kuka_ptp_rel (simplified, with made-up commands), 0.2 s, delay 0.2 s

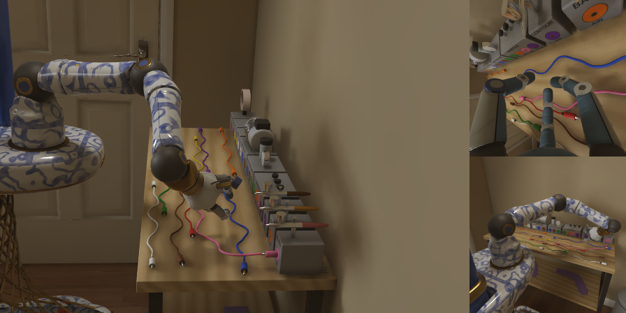R joints 19 78 -63 75 -75 -105 -135, 545 -301 76, 52 56 -65, -46 -45 -76, 24, tips 0 -32 146, 12 7 146, -12 7 146. Torso joints 527. Base. Camera 405 -1501 660, 13 93 -35, 99 -11 6

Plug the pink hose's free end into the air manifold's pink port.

PTP_REL {A1 0.39, A2 -2.39, A3 5.22, A4 -0.66, A5 -8.32, A6 0.75, A7 -4.52}
SET_torso({t1 1.4})
